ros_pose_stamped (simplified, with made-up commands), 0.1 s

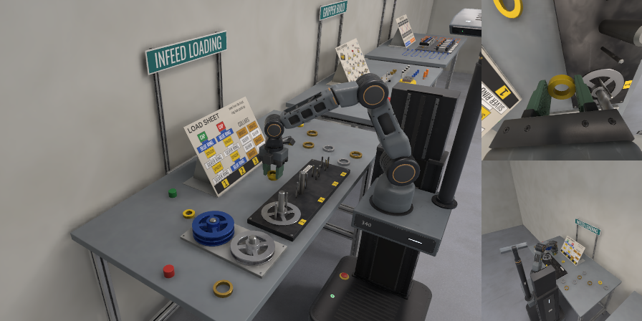R 292 -390 112, 0 1 -100, 0 100 1, 42. Base. Camera 1349 209 824, -72 -51 -48, -57 82 -1
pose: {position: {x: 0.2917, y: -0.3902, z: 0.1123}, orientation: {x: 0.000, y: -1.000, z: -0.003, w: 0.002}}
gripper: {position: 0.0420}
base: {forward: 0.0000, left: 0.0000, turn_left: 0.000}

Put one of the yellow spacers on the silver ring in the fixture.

pose: {position: {x: 0.3328, y: -0.3526, z: 0.1328}, orientation: {x: 0.000, y: -1.000, z: -0.006, w: 0.001}}
gripper: {position: 0.0297}
base: {forward: -0.0001, left: 0.0000, turn_left: 0.000}
